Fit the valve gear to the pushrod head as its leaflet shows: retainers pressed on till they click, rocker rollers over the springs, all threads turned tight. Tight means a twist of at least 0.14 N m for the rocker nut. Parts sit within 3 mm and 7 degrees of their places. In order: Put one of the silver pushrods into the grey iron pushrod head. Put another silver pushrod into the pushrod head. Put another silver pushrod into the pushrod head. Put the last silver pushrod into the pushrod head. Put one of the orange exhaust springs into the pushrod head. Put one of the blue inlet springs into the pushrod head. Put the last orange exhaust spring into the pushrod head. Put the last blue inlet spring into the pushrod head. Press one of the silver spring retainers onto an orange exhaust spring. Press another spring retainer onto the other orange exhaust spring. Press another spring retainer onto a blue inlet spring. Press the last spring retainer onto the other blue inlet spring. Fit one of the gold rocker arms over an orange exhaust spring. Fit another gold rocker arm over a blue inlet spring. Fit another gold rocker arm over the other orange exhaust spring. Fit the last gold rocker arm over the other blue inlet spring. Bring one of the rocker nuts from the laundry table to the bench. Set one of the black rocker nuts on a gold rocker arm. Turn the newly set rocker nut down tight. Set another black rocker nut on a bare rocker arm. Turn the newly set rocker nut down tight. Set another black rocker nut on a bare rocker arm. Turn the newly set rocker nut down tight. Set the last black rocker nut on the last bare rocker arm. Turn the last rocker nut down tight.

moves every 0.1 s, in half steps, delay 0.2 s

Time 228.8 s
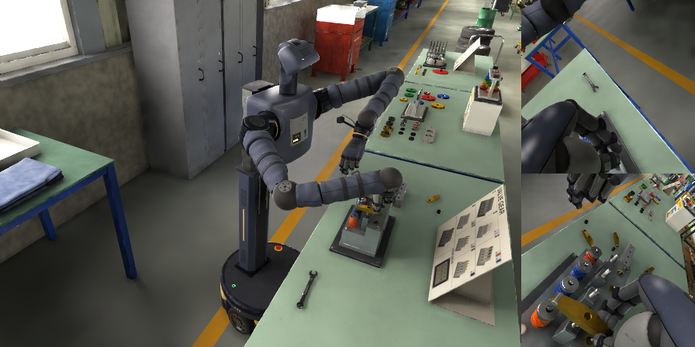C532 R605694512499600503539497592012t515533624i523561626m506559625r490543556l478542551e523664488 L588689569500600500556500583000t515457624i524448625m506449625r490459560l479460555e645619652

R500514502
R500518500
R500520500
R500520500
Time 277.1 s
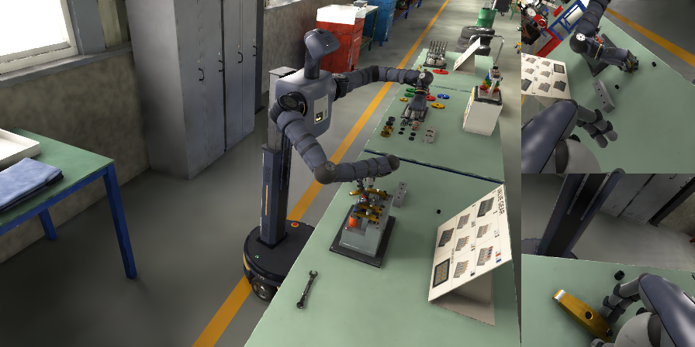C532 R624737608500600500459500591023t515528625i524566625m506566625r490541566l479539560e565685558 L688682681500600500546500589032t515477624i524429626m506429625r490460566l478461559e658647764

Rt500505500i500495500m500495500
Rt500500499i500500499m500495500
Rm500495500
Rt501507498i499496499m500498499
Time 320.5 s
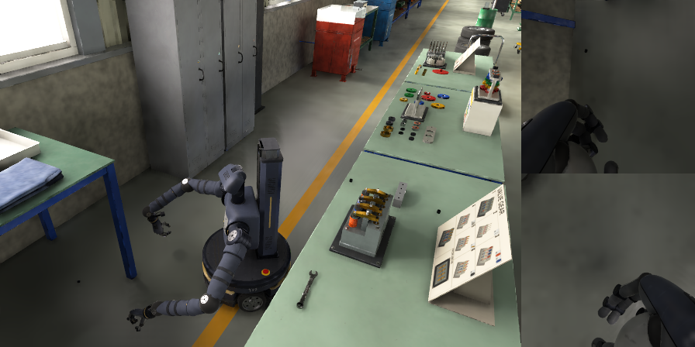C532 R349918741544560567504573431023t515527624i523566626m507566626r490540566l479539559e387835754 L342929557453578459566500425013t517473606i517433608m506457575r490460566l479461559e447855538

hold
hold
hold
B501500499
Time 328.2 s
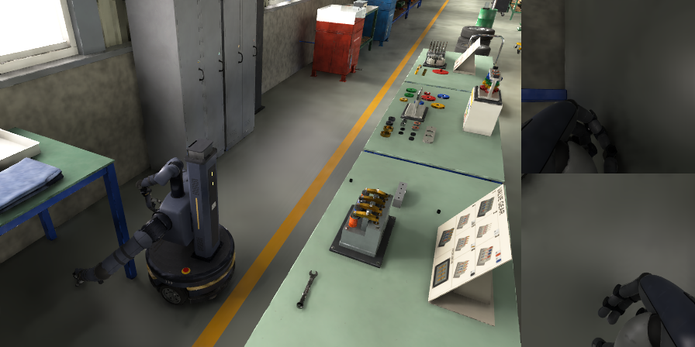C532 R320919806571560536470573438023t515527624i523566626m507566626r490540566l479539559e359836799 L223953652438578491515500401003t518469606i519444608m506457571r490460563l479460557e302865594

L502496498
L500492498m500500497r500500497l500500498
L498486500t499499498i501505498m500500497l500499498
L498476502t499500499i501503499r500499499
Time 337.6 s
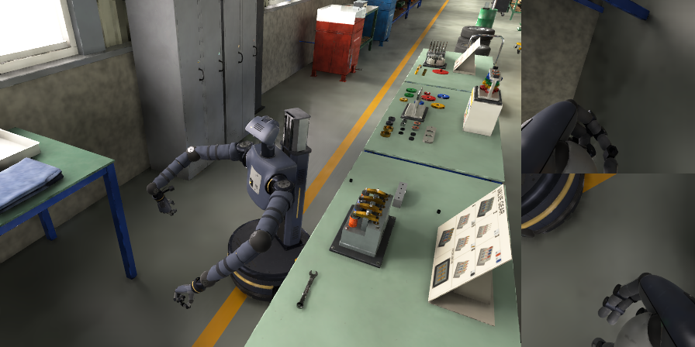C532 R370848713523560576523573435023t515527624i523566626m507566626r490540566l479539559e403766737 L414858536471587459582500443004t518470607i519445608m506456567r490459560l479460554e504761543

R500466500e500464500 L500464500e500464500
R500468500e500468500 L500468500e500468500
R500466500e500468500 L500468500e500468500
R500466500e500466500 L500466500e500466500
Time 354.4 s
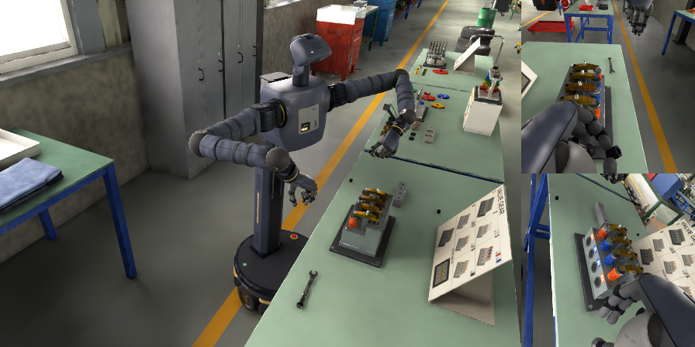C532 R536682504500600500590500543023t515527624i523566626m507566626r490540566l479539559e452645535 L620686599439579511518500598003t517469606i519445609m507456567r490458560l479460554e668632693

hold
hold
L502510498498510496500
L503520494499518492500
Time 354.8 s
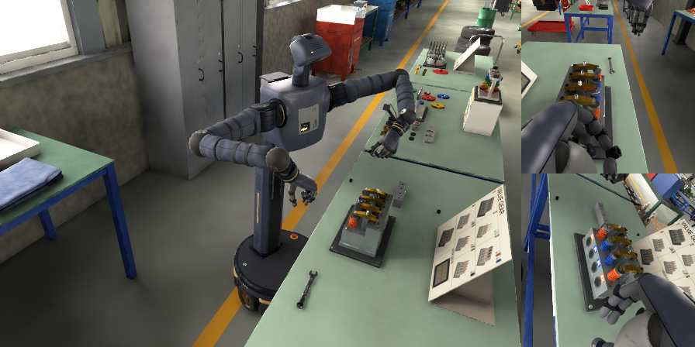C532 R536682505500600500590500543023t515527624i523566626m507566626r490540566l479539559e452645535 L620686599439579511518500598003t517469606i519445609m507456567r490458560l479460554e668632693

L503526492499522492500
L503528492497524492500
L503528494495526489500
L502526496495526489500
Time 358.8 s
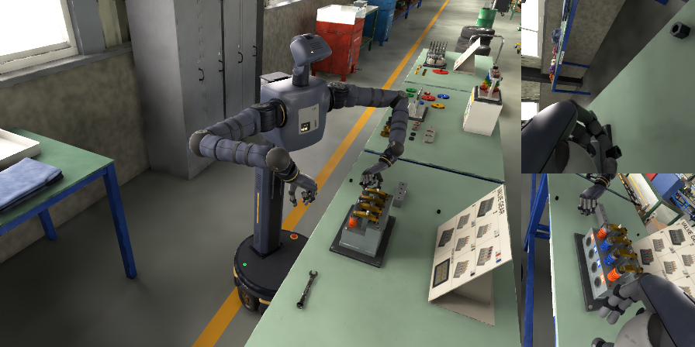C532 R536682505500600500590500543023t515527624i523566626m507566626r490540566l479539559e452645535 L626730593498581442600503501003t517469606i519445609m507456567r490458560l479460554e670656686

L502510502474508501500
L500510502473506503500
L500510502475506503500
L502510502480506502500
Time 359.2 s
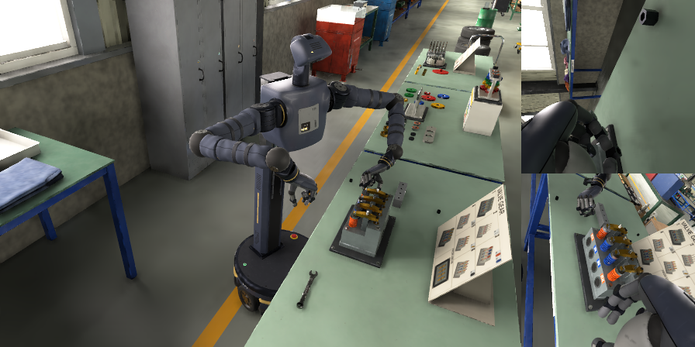C532 R536682505500600500590500543023t515527624i523566626m507566626r490540566l479539559e452645535 L626731593494568427600503494003t517469606i519445609m507456567r490458560l479460554e668662693

L500506502488504501500
hold
hold
L500506500
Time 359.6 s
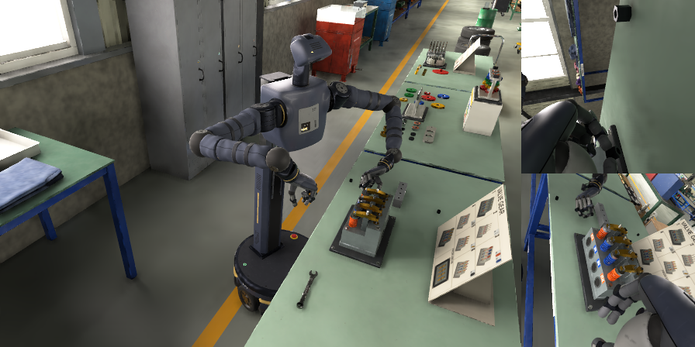C532 R536682505500600500590500543023t515527624i523566626m507566626r490540566l479539559e452645535 L626733593490558419599504491003t517469606i519445609m507456567r490458560l479460554e666666696

L500514500
L498518500498500498500
L498516500
L500514500
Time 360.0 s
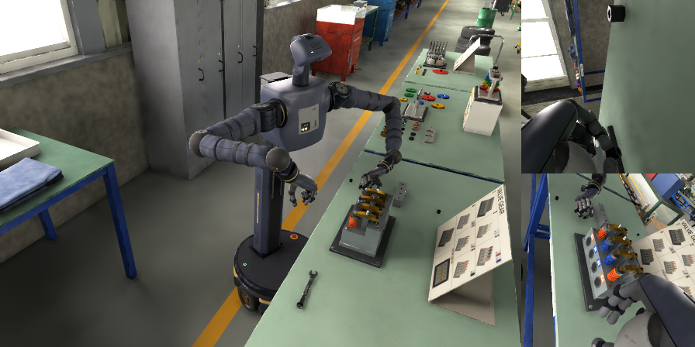C532 R536682505500600500590500543023t515527624i523566626m507566626r490540566l479539559e452645535 L626735593490558419600503491003t517469606i519445609m507456567r490458560l479460554e666667696

L500510500
L500508500
L500506500
hold
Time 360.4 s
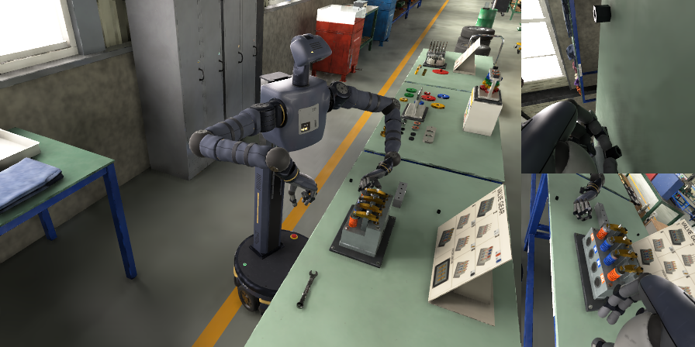C532 R536682505500600500590500543023t515527624i523566626m507566626r490540566l479539559e452645535 L626737593491558419600502491003t517469606i519445609m507456567r490458560l479460554e666669695

hold
Lt499500500
Lt499500500i500501499
Lt500501500i500499500
Lt500502500i500497500
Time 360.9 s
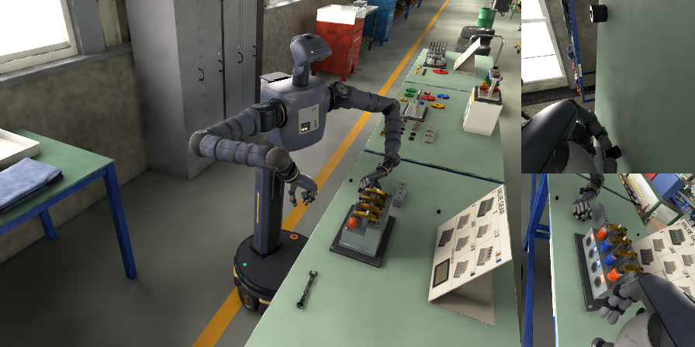C532 R536682505500600500590500543023t515527624i523566626m507566626r490540566l479539559e452645535 L626738593491558419600503491003t517469606i519445609m507456567r490458560l479460554e665669695

Lt500504500i500496500
Lt500508500i499489500m500500502r500501502l500500501
Lt499509500i498485499m500500504r500500502l500501502
Lt500505500i498488499m500500505r499500503l500502503
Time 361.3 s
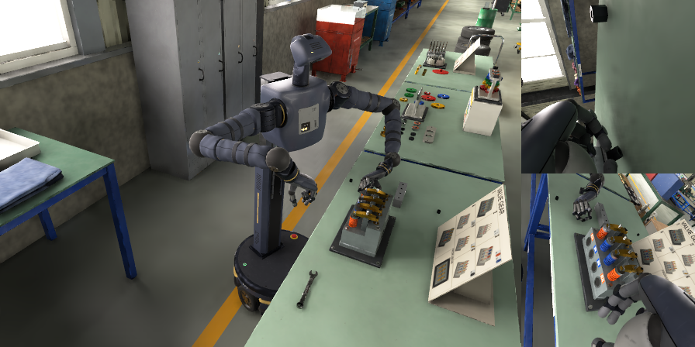C532 R536682505500600500590500543023t515527624i523566626m507566626r490540566l479539559e452645535 L626738593491558419600502491007t517472606i519443609m507456567r490458560l479460554e665669695

Lt500499500m500500504r499500503
Lt500498500m500500503l501501502
Lr500500502l501500502
Lr500500502
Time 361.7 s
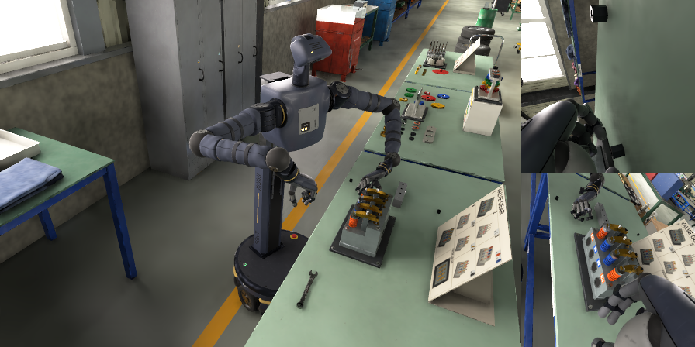C532 R536682505500600500590500543023t515527624i523566626m507566626r490540566l479539559e452645535 L626738593491558419600502491021t517479606i517429608m507456572r490459563l479462557e665669695

hold
Lr500501501l500499501
hold
L500498502
L500496502
L500486500
L498472500
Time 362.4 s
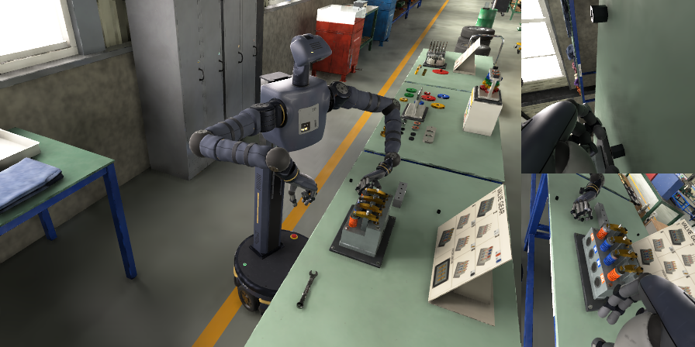C532 R536682505500600500590500543023t515527624i523566626m507566626r490540566l479539559e452645535 L626738593491558419600503491020t516477606i517429608m507456574r490460566l479461560e665669695

L500466500
L500466500
L500468500
L500470500
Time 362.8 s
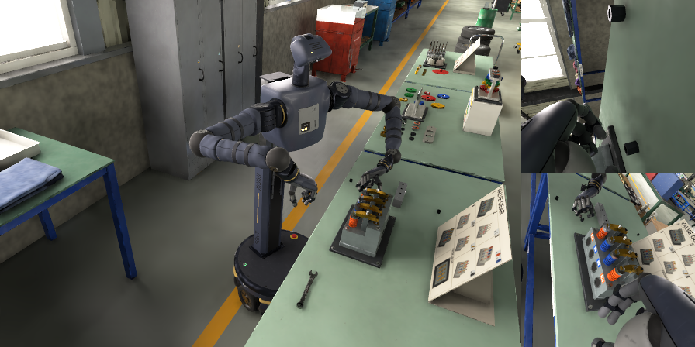C532 R536682505500600500590500543023t515527624i523566626m507566626r490540566l479539559e452645535 L626733593491558419600502491020t516477606i517429608m507456574r490460566l479461560e666666696

L500482500
L500494500
hold
hold
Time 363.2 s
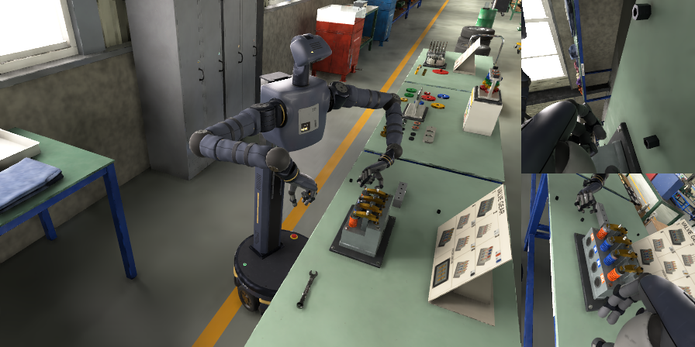C532 R536682505500600500590500543023t515527624i523566626m507566626r490540566l479539559e452645535 L626727593491558419600502491020t516477606i517429608m507456574r490460566l479461560e666664698

hold
Lt501502504i500497506m499500505
Lt501510514i501486515m499495523
Lt502523517i503474516m498472544
Lt498531512i504472510m499448544
Lt499524504i505484503m498447528
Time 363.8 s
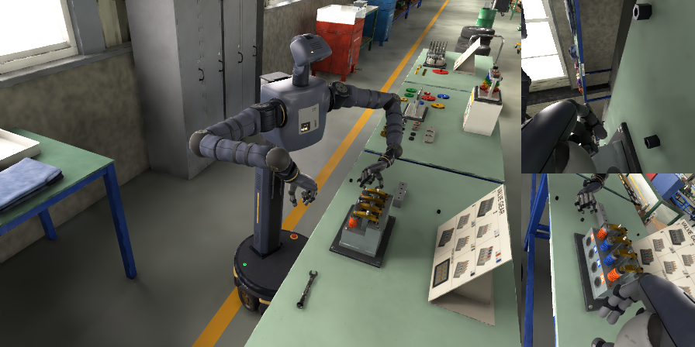C532 R536682505500600500590500543023t515527624i523566626m507566626r490540566l479539559e452645535 L626727593491558419600502491025t517480611i517424615m507457581r490460566l479461560e666664698

Lt498512500i505495500m503465508
Lt499505499i503498499m502482500
hold
hold
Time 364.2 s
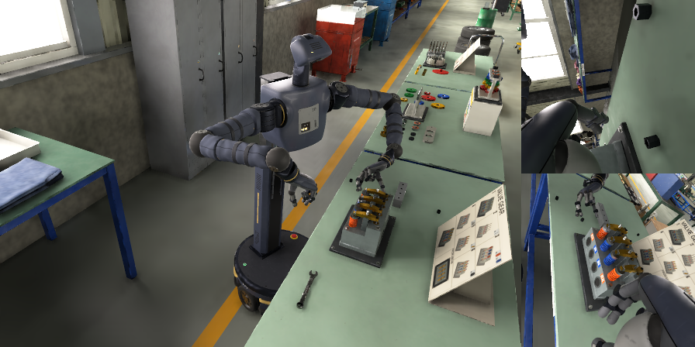C532 R536682505500600500590500543023t515527624i523566626m507566626r490540566l479539559e452645535 L626727593491558419600502491095t516510624i522399626m504402626r490460566l479461560e666664698

L500478500t500489501i501504499m500510500
L500454500i501509499m500513500
L500436500t500487501m500513501
L500426500t500488500i500510499m500512500e500466514
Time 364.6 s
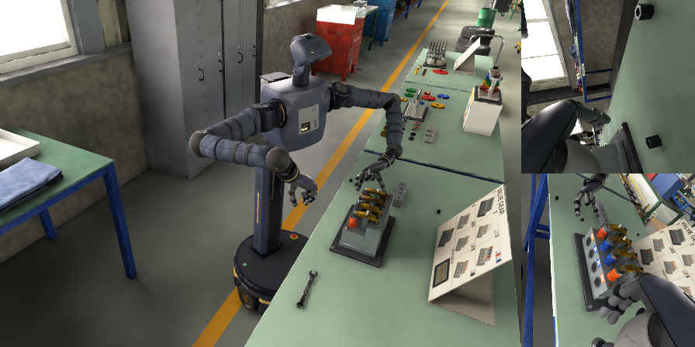C532 R536682504500600500590500543023t515527624i523566626m507566626r490540566l479539559e452645535 L626725593491558419600503491096t515510624i523399626m506396625r490460566l479461560e666663698

L500422500t499488500i500513500m500512500e500464516
L500424500t499488500i500514501m500512500
L498436500t500488500i500513500m500512500
L500452500t500490500i500512500m500512500
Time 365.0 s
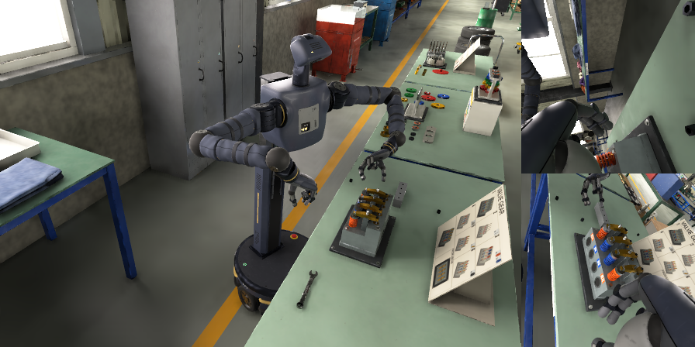C532 R536682505500600500590500543023t515527624i523566626m507566626r490540566l479539559e452645535 L626709593491558419600502491064t515493624i524414625m506414625r490460566l479461560e666656702

L500474500t500491500i500512500m500512500
L500492500t500491500i500505500m500505500
Lt500491500i500504500m500505500
Lt501497499i499503499m500503499
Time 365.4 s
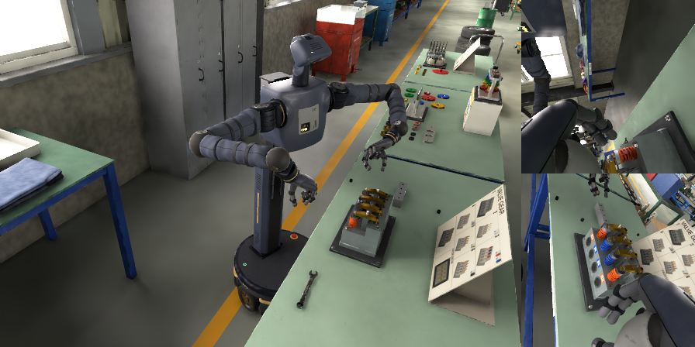C532 R536682505500600500590500543023t515527624i523566626m507566626r490540566l479539559e452645535 L626699593491558419600502491036t515481625i524430625m506428625r490460566l479461560e665653704

Lt501490497i499508498m500509498r500500498l500500498
Lt500497499i500502499m500502499r501500500l500501500
L503496494498500502500t501488497i500504499m500504498r500500498l500500498
L508490485496494503500t499505501i500496501m500498501r500500501l500500501
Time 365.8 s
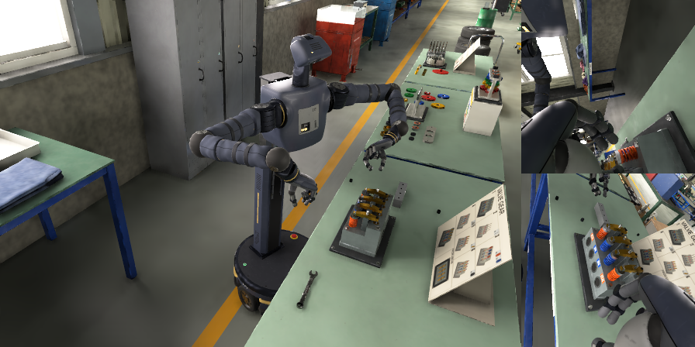C532 R536682505500600500590500543023t515527624i523566626m507566626r490540566l479539559e452645535 L626698593491558419600502491022t515473624i523436625m506434625r490460565l479461559e665653704

L515482476493488507500t500498500i500501500m500502500r499500500l500499500
L524474465491484511500t499506502i500497501m500497502r500500502l500500501
L534466454486478512500r500500501e505496491
L547458445484472516500e506496487
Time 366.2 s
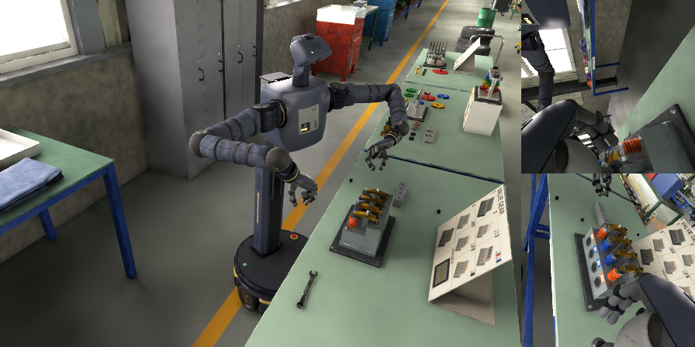C532 R536682505500600500590500543023t515527624i523566626m507566626r490540566l479539559e452645535 L628696590493555417600505495018t515469623i523436625m506436624r490460565l478461559e666653703

L560454439484466518500e506500483
L574450436483460520500e506502483
L588448436485454522500e507502479
L604452440487448523500e507502479
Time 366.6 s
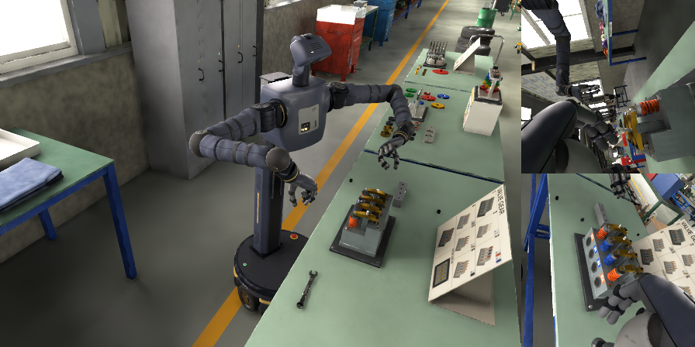C532 R536682505500600500590500543023t515527624i523566626m507566626r490540566l479539559e452645535 L638687578505546411597518514022t515471624i523435625m506434625r490460566l478461559e667653699

L615456445489444523500e507502477
L624464455495442526500e507502475
L629476465499440528500
L628488477504440531500e507502475
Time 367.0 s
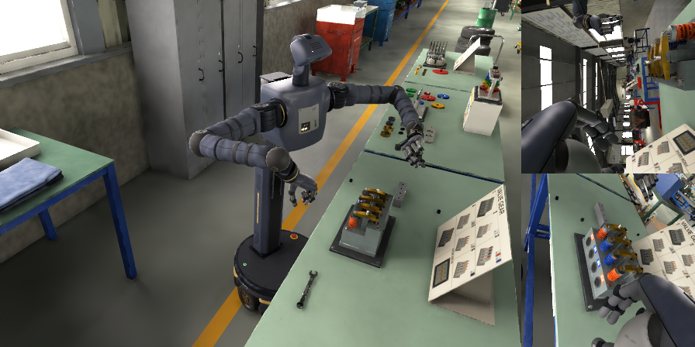C532 R536682505500600500590500543023t515527624i523566626m507566626r490540566l479539559e452645535 L662676564531541414581537547022t515472624i523435625m506434625r490460566l478461559e668653694

L620502490510442533500e505504472
L606516503516446534500e505502472
L591526511520452537500e505500472
L571536517524458537500e506502470
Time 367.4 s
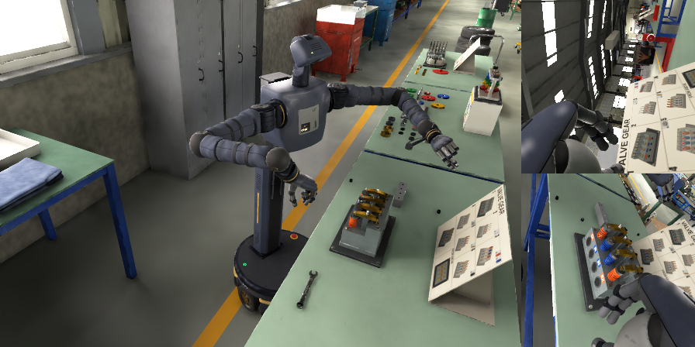C532 R536682504500600500590500543023t515527624i523566626m507566626r490540566l479539559e452645535 L690674559554554435542549576022t515472624i523435625m506434625r490460566l478461559e670653688

L550538520525464539500e503504474
L530540522527472542500e503500472
L510538521527480542500e503496472
L495532522525486539500e503496474
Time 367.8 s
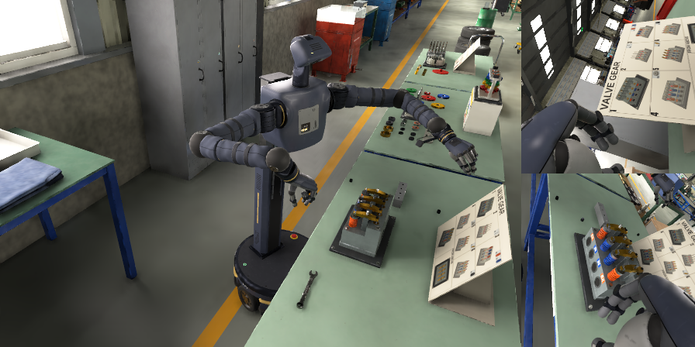C532 R536682504500600500590500543023t515527624i523566626m507566626r490540566l479539559e452645535 L706682564551579465501540592022t515472624i523435625m506434625r490460566l478461559e671653682

L484524518524490537500e503494476
L476520515520496535500e500500482
Re500496500 L473514511516500532500
L475508511515500528500
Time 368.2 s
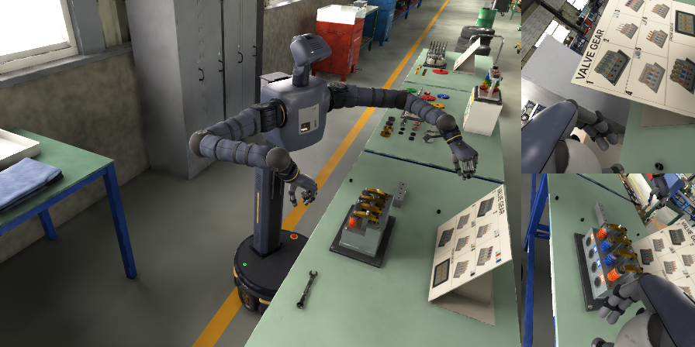C532 R536682505500600500590500543023t515527624i523566626m507566626r490540566l479539559e452645535 L704691570523597489480516597022t515472624i523435625m506434625r490460566l478461559e672652676

L477506509512502522500
L481498504508502515500
L488500503505502511500
L494498501501502506500
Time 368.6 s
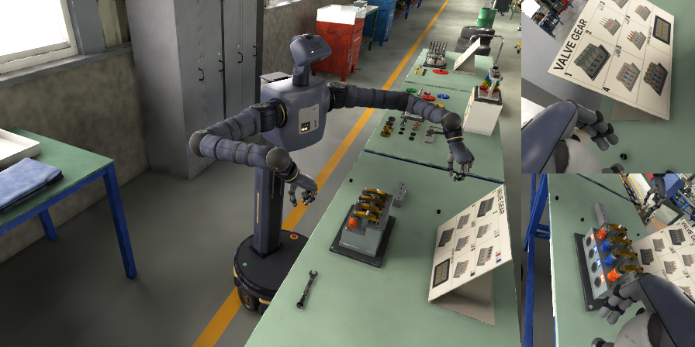C532 R536682505500600500590500543023t515527624i523566626m507566626r490540566l479539559e452645535 L699693572505600498479503598022t515472624i523435625m506434625r490460566l478461559e672653673

hold
hold
L500518500
L500538500e500506502
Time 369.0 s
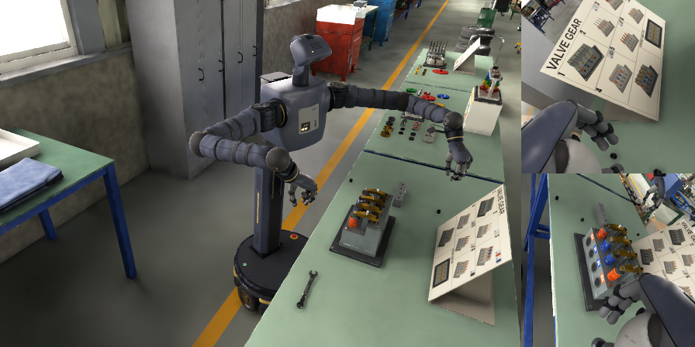C532 R536682505500600500590500543023t515527624i523566626m507566626r490540566l479539559e452645535 L697693572500600500480500598022t515472624i523435625m506434625r490460566l478461559e672653672

L500556502
L502570502
L502586500
L500592500
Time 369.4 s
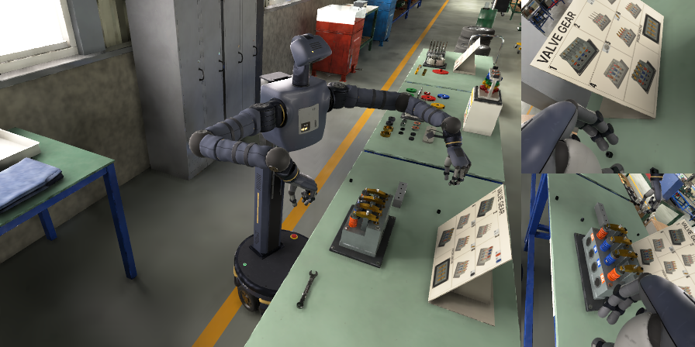C532 R536682504500600500590500543023t515527624i523566626m507566626r490540566l479539559e452645535 L697700572500600500480500598022t515472624i523435625m506434625r490460566l478461559e672654673

L498584500
L500572500
L500554500
L500538502e498508496
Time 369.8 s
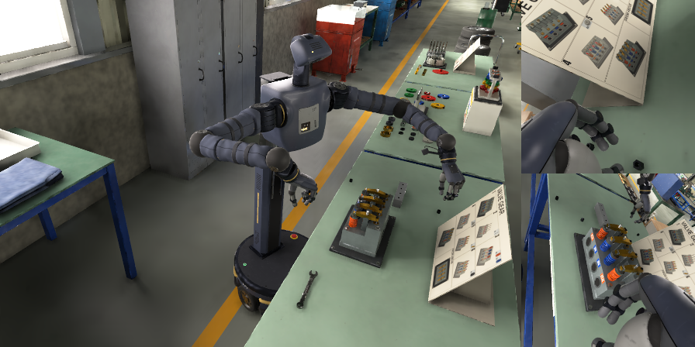C532 R536682504500600500590500543023t515527624i523566626m507566626r490540566l479539559e452645535 L697720572500600500480500598022t515472624i523435625m506434625r490460566l478461559e671662672

L500518502
L500504500
hold
hold
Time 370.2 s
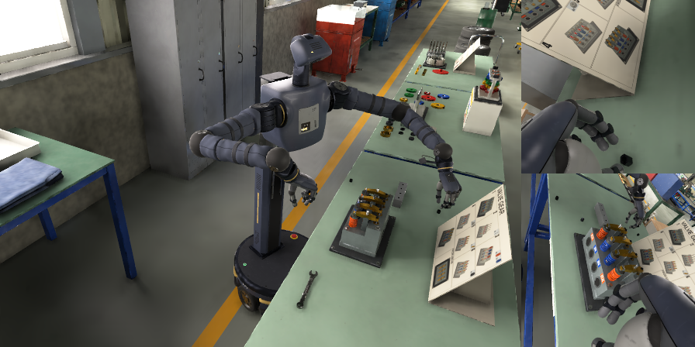C532 R536682505500600500590500543023t515527624i523566626m507566626r490540566l479539559e452645535 L697728572500600500480500598022t515472624i523435625m506434625r490460566l478461559e670665671

L500510500500490500500
L500520500500480500500
L500526500500480500500
L500528500500486498500
L500528500500492498500
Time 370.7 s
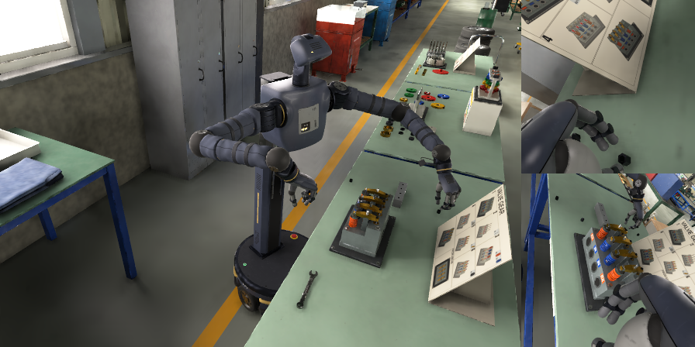C532 R536682505500600500590500543023t515527624i523566626m507566626r490540566l479539559e452645535 L697731572500600500473500596022t515472624i523435625m506434625r490460566l478461559e670665671

L500526500
hold
L500504500
hold
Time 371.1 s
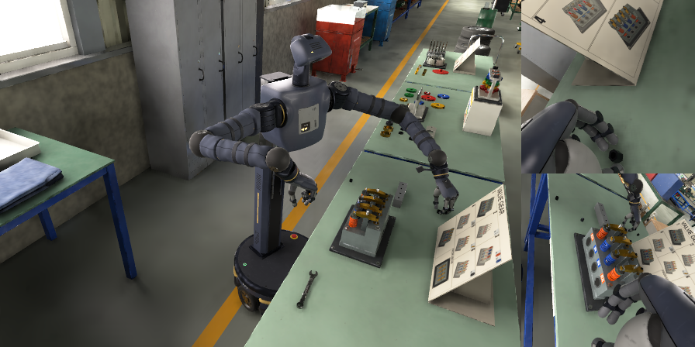C532 R536682504500600500590500543023t515527624i523566626m507566626r490540566l479539559e452645535 L697737572501600500466500594022t515472624i523435625m506434625r490460566l478461559e669668670

hold
Lt500496500i500503500m500504500
Lt500495500i500504500m500505500
Lm500505500
Lt500496500i500504500m500505500
Lt500497500i500504500m500505500
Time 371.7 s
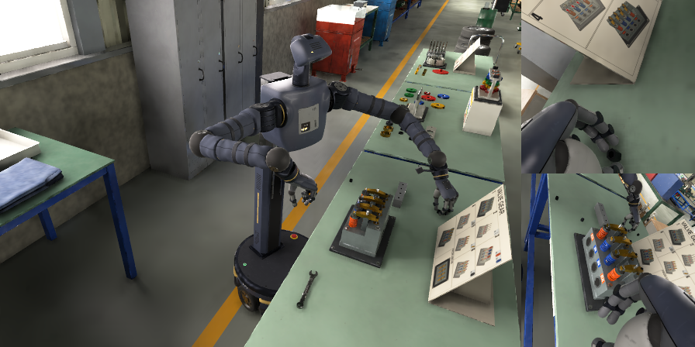C532 R536682505500600500590500543023t515527624i523566626m507566626r490540566l479539559e452645535 L697737572501600500466500594017t515469624i523437625m506437626r490460566l478461559e669668670

Lt500497500i500504500m500505499
Lt500496500i500504500m500506500
Lt500501500i500499500m500505500
Lt500497499i500501499m500500499l501500500
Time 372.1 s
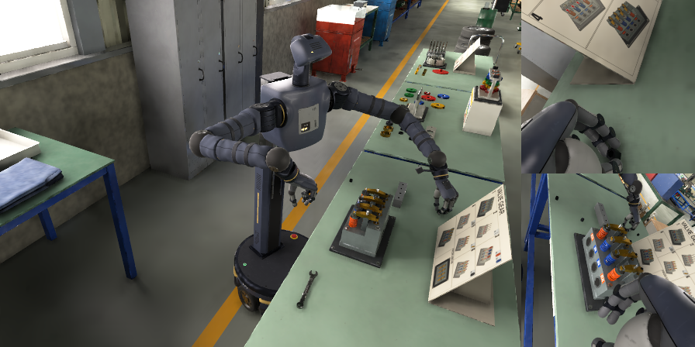C532 R536682505500600500590500543023t515527624i523566626m507566626r490540566l479539559e452645535 L697737572501600500466500594008t515466624i524441625m506443625r490460566l478461559e669668670

Lt501492498i499503499m500501498r500500498l501500498
L498496500t501494498i500502499m500499499r500500497
L496480500500498500500m500501500l501500497
L488462499500494500500i499504499r500500497
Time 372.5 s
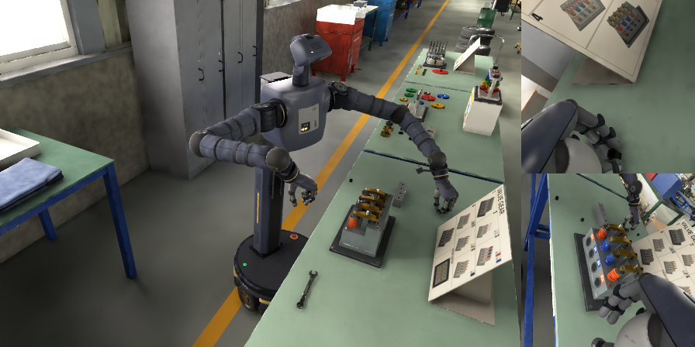C532 R536682505500600500590500543023t515527624i523566626m507566626r490540566l479539559e452645535 L697737572501600500466500594006t515464624i524441625m506444625r490460565l479461558e669668670

L467454492500482500500m500502499l500499498
L441452485502468500500r500499498
L422448481502458500500r500499498l500499498
L410442475500452500500t500495499r500499498
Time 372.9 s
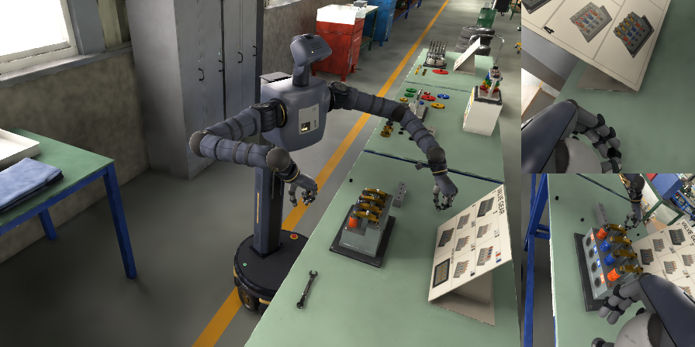C532 R536682505500600500590500543023t515527624i523566626m507566626r490540566l479539559e452645535 L693731572500600500460500591006t515464624i524441625m506444625r490460562l479461556e670666671

L404442474500450500500t500494499r500499498l500499498e500490452
L404442474500450500500r500499498e496488431
L404442474502450500500t501494498
L404442476502450500500m500502499r500499498l500500499
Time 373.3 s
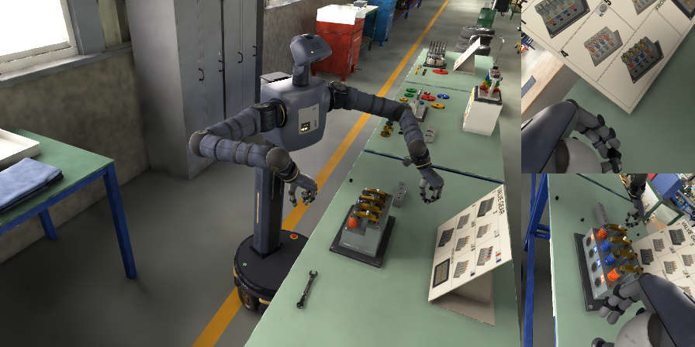C532 R536682505500600500590500543023t515527624i523566626m507566626r490540566l479539559e452645535 L672717566500600500427500569006t515464624i524441626m506445625r490459559l479459553e670663661

L404442476502450500500
L402442474502450502500e463484389
L402442474502450502500e457450386
L402442476502450500500e449422389
